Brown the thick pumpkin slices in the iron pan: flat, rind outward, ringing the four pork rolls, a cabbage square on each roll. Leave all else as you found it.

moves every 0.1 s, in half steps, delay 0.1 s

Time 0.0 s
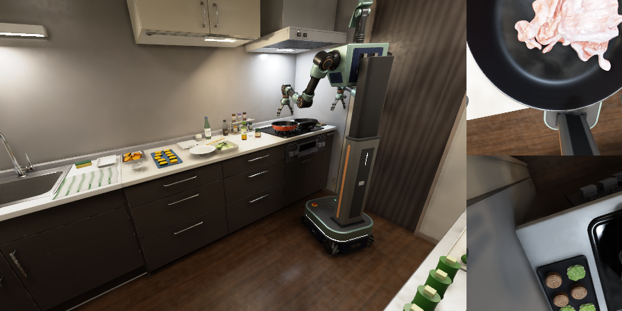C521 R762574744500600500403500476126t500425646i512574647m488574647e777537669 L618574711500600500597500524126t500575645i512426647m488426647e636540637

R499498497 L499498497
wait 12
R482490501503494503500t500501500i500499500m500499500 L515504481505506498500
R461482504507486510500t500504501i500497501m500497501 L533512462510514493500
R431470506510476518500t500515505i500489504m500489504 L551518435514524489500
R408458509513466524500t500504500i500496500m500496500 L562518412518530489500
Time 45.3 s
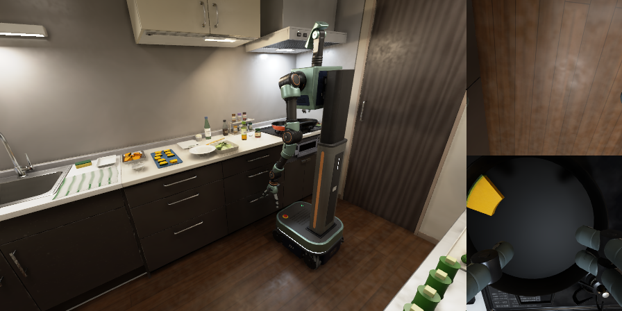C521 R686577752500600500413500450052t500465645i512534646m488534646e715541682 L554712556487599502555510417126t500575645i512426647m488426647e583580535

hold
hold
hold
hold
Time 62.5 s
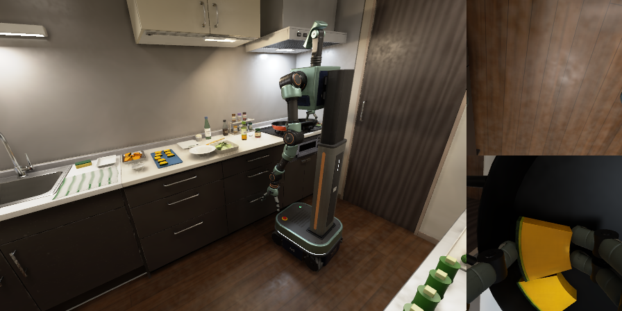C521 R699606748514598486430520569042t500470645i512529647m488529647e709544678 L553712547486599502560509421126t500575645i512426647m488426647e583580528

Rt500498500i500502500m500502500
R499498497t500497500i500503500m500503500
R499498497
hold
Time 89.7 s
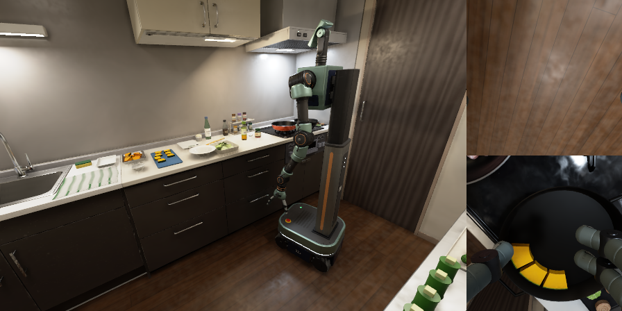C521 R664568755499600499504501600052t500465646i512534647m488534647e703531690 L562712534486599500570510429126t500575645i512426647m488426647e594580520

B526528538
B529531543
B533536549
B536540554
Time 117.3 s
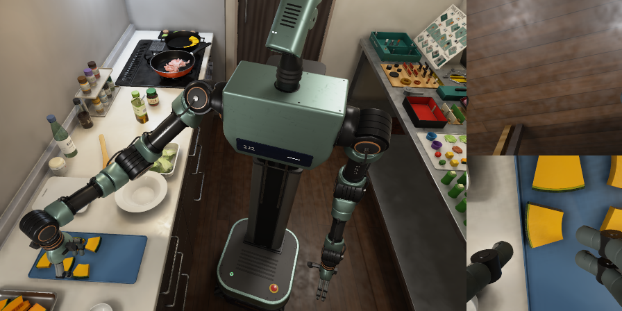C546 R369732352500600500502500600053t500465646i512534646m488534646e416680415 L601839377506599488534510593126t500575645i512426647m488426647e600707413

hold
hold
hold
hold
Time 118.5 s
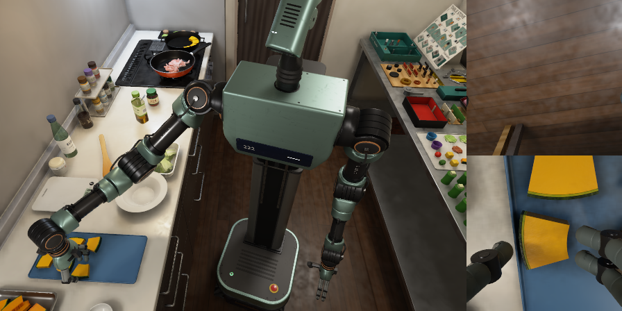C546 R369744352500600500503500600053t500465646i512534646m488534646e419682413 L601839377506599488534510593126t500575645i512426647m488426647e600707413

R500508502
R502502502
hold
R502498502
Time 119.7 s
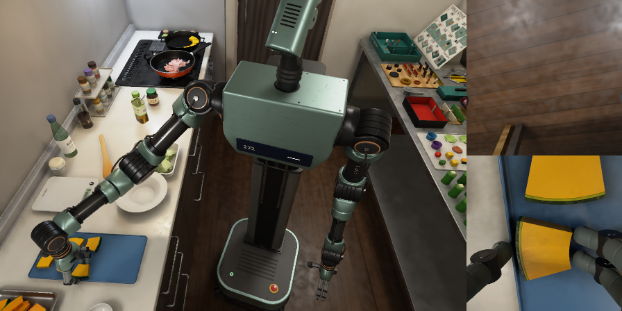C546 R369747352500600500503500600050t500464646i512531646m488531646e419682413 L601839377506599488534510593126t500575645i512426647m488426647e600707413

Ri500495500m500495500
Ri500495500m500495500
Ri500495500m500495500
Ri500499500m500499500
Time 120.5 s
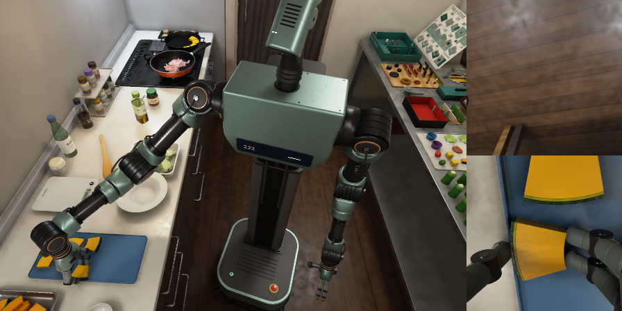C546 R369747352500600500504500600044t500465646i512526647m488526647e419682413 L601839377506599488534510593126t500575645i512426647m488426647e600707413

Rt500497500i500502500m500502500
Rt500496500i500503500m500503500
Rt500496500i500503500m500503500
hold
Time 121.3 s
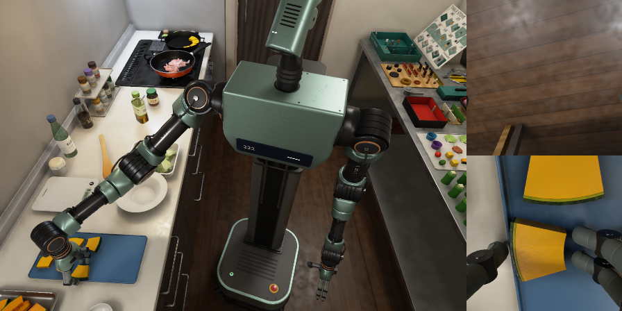C546 R369747352500600501504499600054t500461646i512532647m488533647e419682413 L601839377506599488534510593126t500575645i512426647m488426647e600707413

R500456502
R500446502
R502446502
R502452502
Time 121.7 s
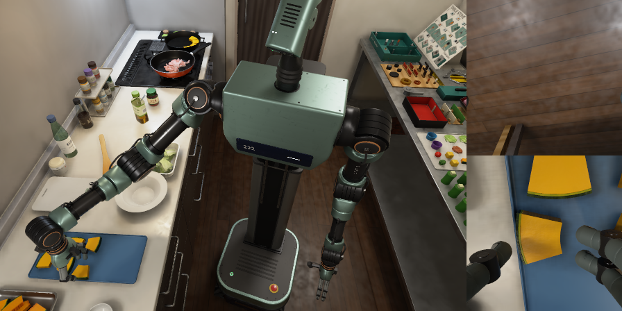C546 R369739352500600500504500600054t500464646i512534647m488535647e417681414 L601839377506599488534510593126t500575645i512426647m488426647e600707413

R502470502
hold
hold
hold
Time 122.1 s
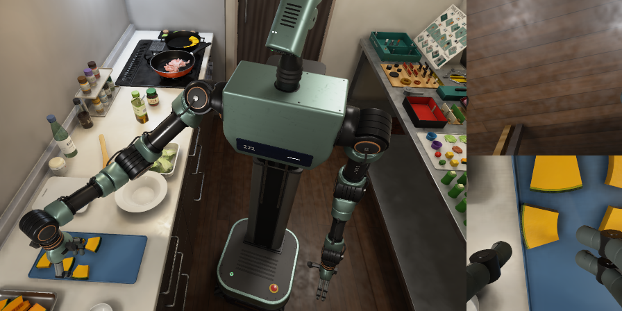C546 R369732352500600501504499600054t500464646i512535647m488535647e416679415 L601839377506599488534510593126t500575645i512426647m488426647e600707413

hold
hold
R502516500
R502536498498500502500
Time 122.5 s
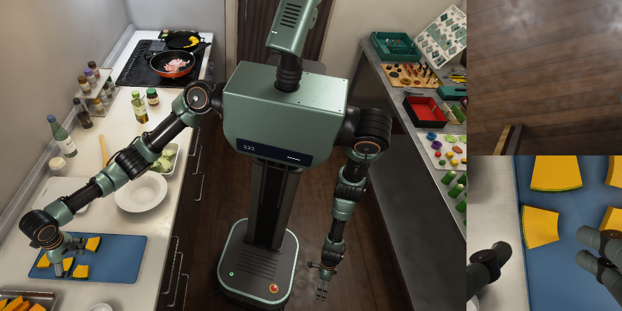C546 R369732352500600501504499600054t500464646i512535647m488535647e416679415 L601839377506599488534510593126t500575645i512426647m488426647e600707413

R503546495
R502548498
R502540500
R502530500
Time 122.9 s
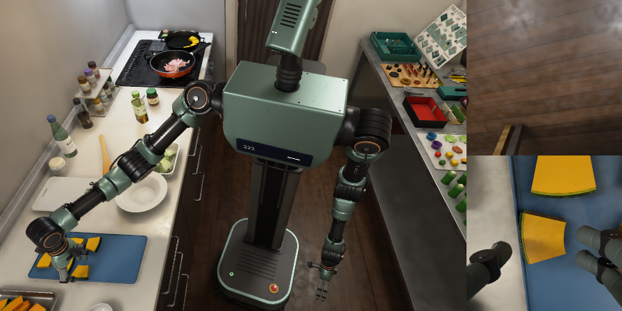C546 R369742351500600500504500600054t500464646i512535647m488535647e418681413 L601839377506599488534510593126t500575645i512426647m488426647e600707413

R502518502
R502508502
hold
hold
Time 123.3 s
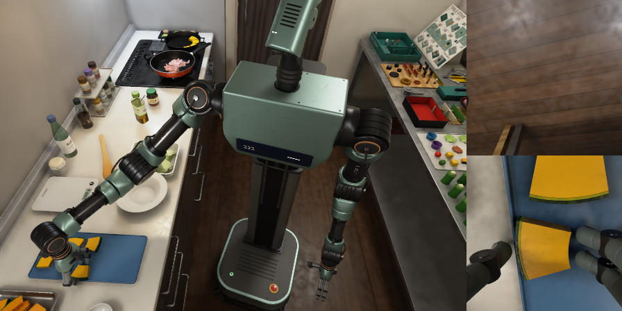C546 R369747351500600500504500600054t500464646i512535647m488535647e419682412 L601839377506599488534510593126t500575645i512426647m488426647e600707413

R502498502
hold
hold
hold
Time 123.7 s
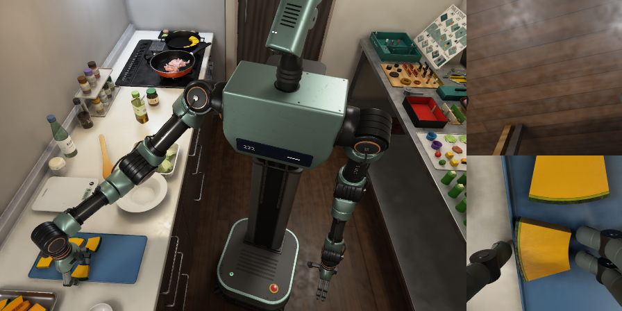C546 R369747351499600500504500600054t500464646i512535647m488535647e420682412 L601839377506599488534510593126t500575645i512426647m488426647e600707413

hold
Rt500503500i500497500m500497500
R502498502500500498500t500505500i500495500m500495500
Rt500505500i500495500
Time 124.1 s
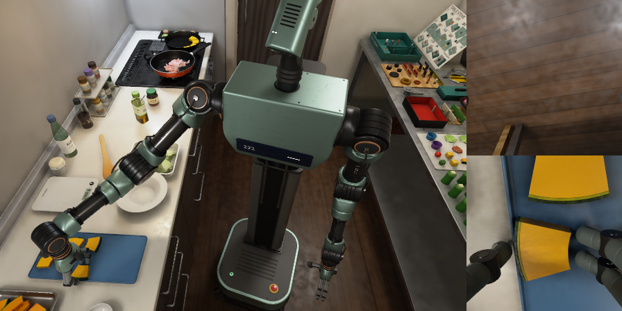C546 R369747351500600500504500600053t500464646i512534647m488534647e420682412 L601839377506599488534510593126t500575645i512426647m488426647e600707413

Rt500502500i500495500m500495500
Rt500499500i500495500m500495500
Rt500499500i500495500m500495500
Rt500503500i500499500m500499500
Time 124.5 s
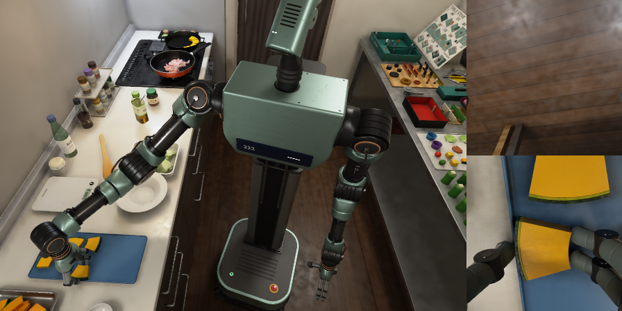C546 R369747351500600500504500600046t500467646i512529647m488529647e419682412 L601839377506599488534510593126t500575645i512426647m488426647e600707413

Rt500508498i500498499m500498499
Rt500509498i500497499m500497499
R502496500i500496499m500496499
R502490502i500495499m500495499
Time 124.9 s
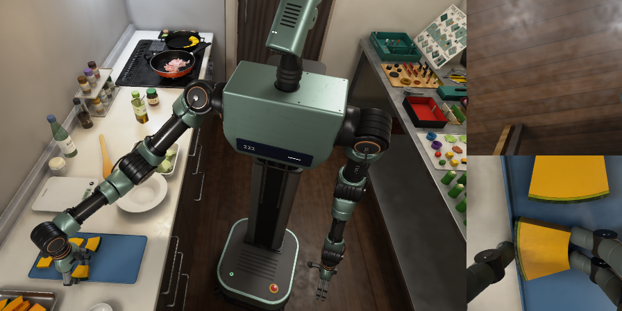C546 R369747351500600500504500600043t500468645i512529647m488529647e419682412 L601839377506599488534510593126t500575645i512426647m488426647e600707413

R502480502t500506499
R502466502
R500450502500494500500
R494424499496480501500
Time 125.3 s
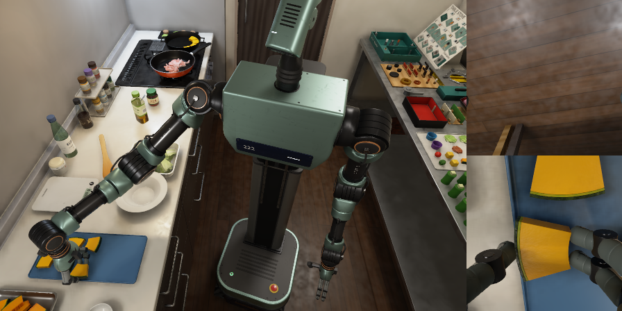C546 R369744351500600500504500600043t500469645i512529647m488529647e419681413 L601839377506599488534510593126t500575645i512426647m488426647e600707413

R490400498494466501500
R487384506494454503500
R487376518496448503500
R483388535500450502500
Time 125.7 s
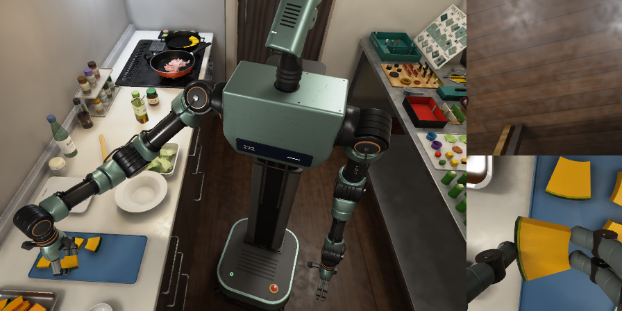C546 R367723351499600496479503598043t500469645i512529647m488529647e413677417 L601839377506599488534509593126t500575645i512426647m488426647e600707413

R478406546504456501500
R476442546506470499500
R481476535504486499500
R490494518502494500500
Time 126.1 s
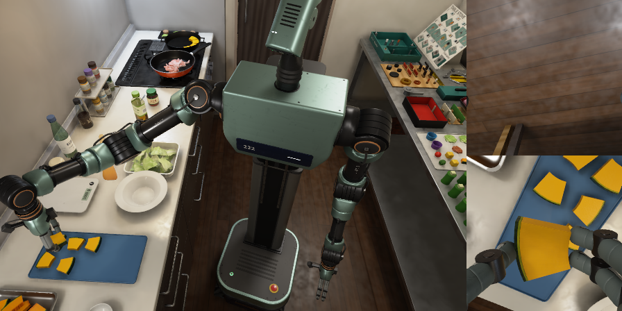C546 R362704359499600498450501587043t500469645i512529647m488529647e406669422 L601839377506599488534510593126t500575645i512426647m488426647e600707413

R499498506
hold
R504498501500502500500
hold
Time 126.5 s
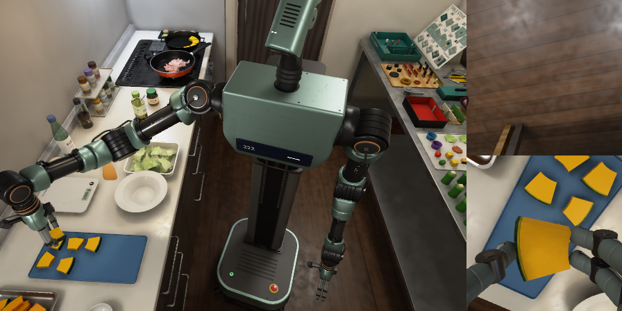C546 R360704361500600499448501585043t500469645i512529647m488529647e405668424 L601839377506599488534509593126t500575645i512426647m488426647e600707413

hold
hold
R502496500
B497498498
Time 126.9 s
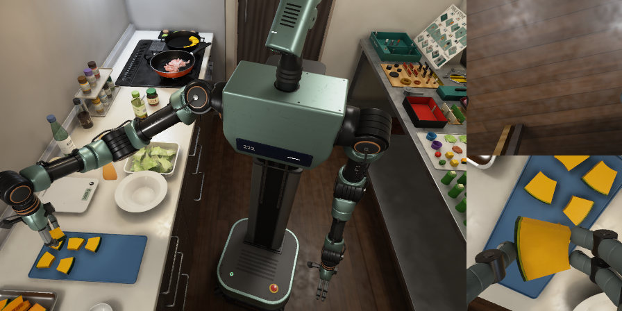C546 R360704362500600499448501586043t500469645i512529647m488529647e405668424 L601839377506599488534510593126t500575645i512426647m488426647e600707413

R502496502 B493495493
B488491488
B482487484
B477484480
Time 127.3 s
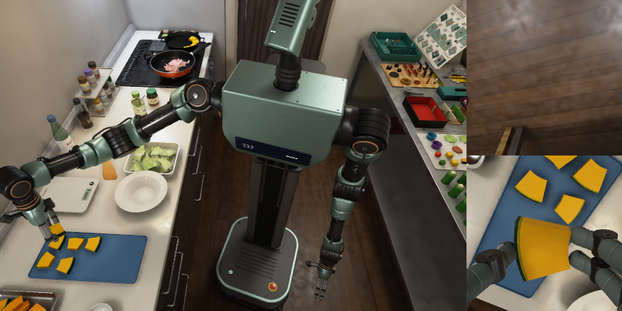C546 R358704367500600500450500587043t500469645i512529647m488529647e404668430 L599839379506599488536509593126t500575645i512426647m488426647e599707415

B472480475
B468477471
B464475467
B459472463
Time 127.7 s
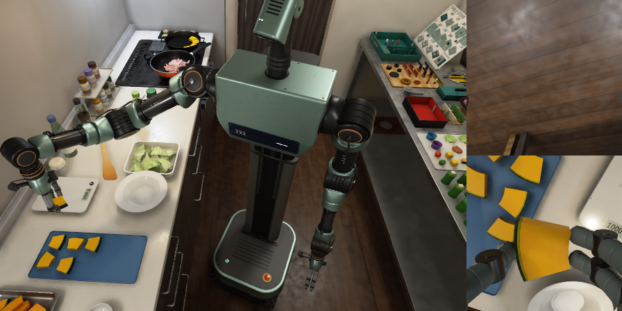C546 R349704395500600499456501590043t500469645i512529647m488529647e400668453 L590839389505599487543510590126t500575645i512426647m488426647e593707424

B455470460
B452468457
B449466454
B447464451
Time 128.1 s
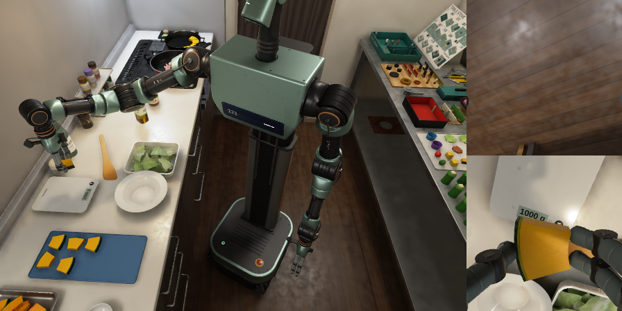C546 R340704441500600499468501595043t500469645i512529647m488529647e397668493 L578839405503599487553509584126t500575645i512426647m488426647e585707440

B445463450
B442461447
B441460447
B439460446
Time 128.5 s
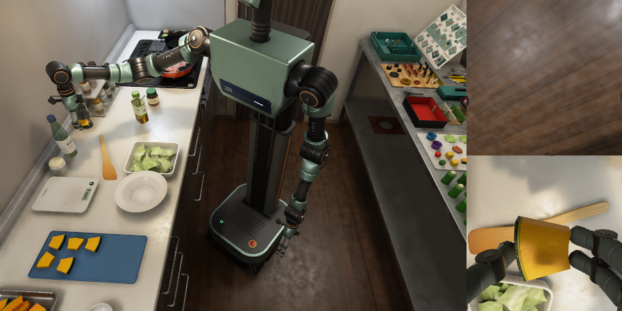C546 R336704499500600499483501598043t500469645i512529647m488529647e401668541 L566839427501599486566509575126t500575645i512426647m488426647e578707461

B439460446
B439460445
B441461446
B443462448
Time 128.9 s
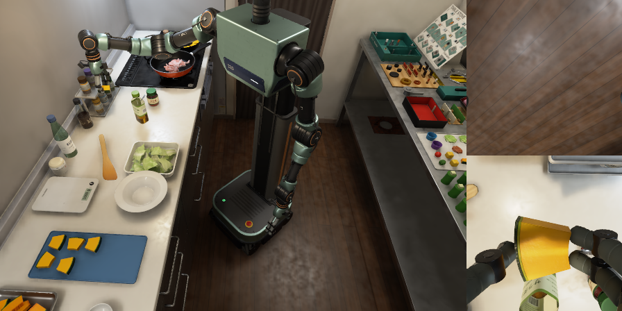C546 R342704564499600499499501600043t500469645i512529647m488529647e413668594 L557839454499599486577509563126t500575645i512426647m488426647e574707485

B443461448
B446463451
B446464452
B449466455
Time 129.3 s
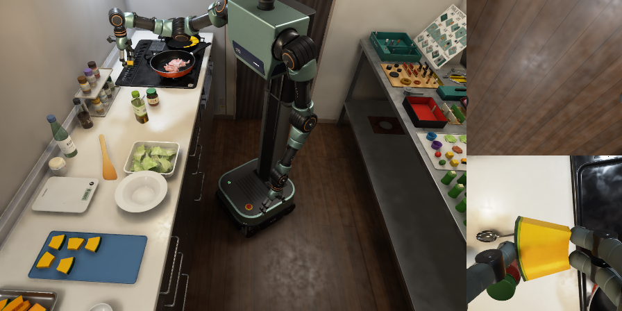C546 R357704621499600499515501599043t500469645i512529647m488529647e432668640 L552839479497599487586509550126t500575645i512426647m488426647e574707507

B455469459
B458471461
B462474465
B466477469
